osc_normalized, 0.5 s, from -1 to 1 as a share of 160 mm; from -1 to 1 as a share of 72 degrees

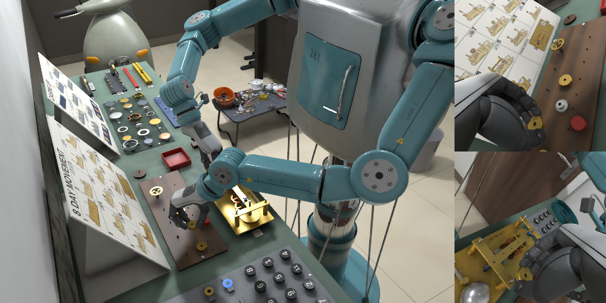R 415 -68 111, 0 -1 -100, -22 98 -1, 17, tips 15 30 124, 24 61 125, 6 63 125. L 522 46 63, -1 0 -100, -80 61 1, 17, tips 14 -30 124, 24 -61 125, 6 -63 125. Base. Camera 692 640 717, -34 -73 -59, -89 45 -4

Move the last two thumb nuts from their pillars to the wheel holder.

[0.291, -0.090, -0.001, 0.002, -0.002, -0.357, 0.96, 0.001, -0.011, 0.003, 0.000, 0.000, 0.000, 0.000, 0.000, 0.000, -0.003, 0.002, -0.212, -0.003, 0.000, -0.058, 0.96, 0.000, 0.000, 0.000, 0.000, 0.000, 0.000, 0.000, 0.000, 0.000, 0.000, 0.000, 0.000]
